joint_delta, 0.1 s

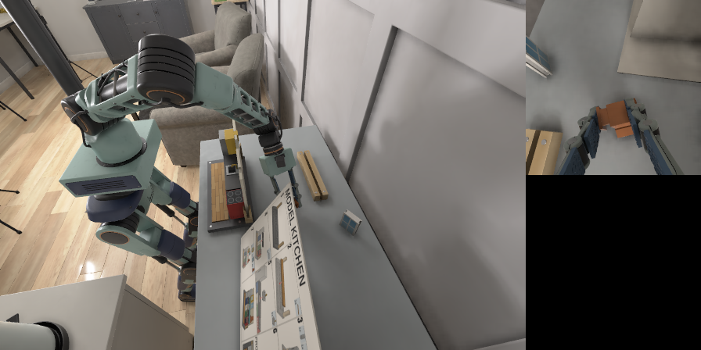R joints 38 62 47 110 -103 66 -40, 542 -157 50, 21 -53 -82, -93 -37 -1, 36. Torso joints 401. Base. Camera 429 -610 698, 4 68 -73, 99 -12 -5

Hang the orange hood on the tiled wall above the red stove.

R502490504504508500495464 B500500500
